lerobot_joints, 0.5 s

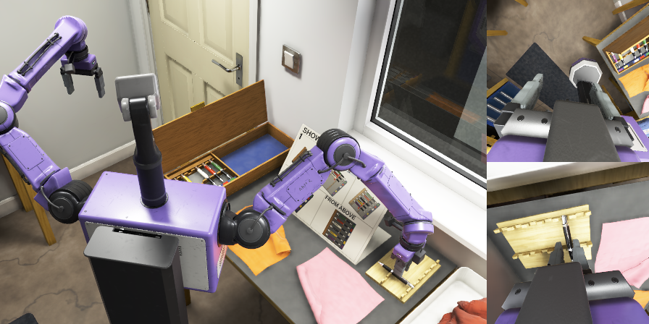R joints 140 35 -64 95 48 -50 47, 223 -681 66, 0 0 -100, -79 61 0, 21. L joints 155 53 50 84 -2 -141 79, 463 361 424, -1 0 -100, 0 -100 0, 94. Torso joints 725. Base. Camera -761 -372 1309, 74 13 -66, 18 -98 0
{"right_j1.pos": 140.2, "right_j2.pos": 35.1, "right_j3.pos": -64.2, "right_j4.pos": 95.3, "right_j5.pos": 47.8, "right_j6.pos": -50.3, "right_j7.pos": 47.0, "right_grip.pos": 22, "left_j1.pos": 154.6, "left_j2.pos": 52.7, "left_j3.pos": 49.9, "left_j4.pos": 84.1, "left_j5.pos": -1.7, "left_j6.pos": -141.4, "left_j7.pos": 78.6, "left_grip.pos": 100, "t1.pos": 725.0, "forward.pos": 0.0, "left.pos": 0.0, "turn_left.pos": 0.0}

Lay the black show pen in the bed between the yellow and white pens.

{"right_j1.pos": 137.9, "right_j2.pos": 38.4, "right_j3.pos": -61.5, "right_j4.pos": 94.1, "right_j5.pos": 47.6, "right_j6.pos": -46.7, "right_j7.pos": 45.3, "right_grip.pos": 22, "left_j1.pos": 154.6, "left_j2.pos": 52.7, "left_j3.pos": 49.9, "left_j4.pos": 84.1, "left_j5.pos": -1.7, "left_j6.pos": -141.4, "left_j7.pos": 78.6, "left_grip.pos": 100, "t1.pos": 725.0, "forward.pos": 0.0, "left.pos": 0.0, "turn_left.pos": 0.0}
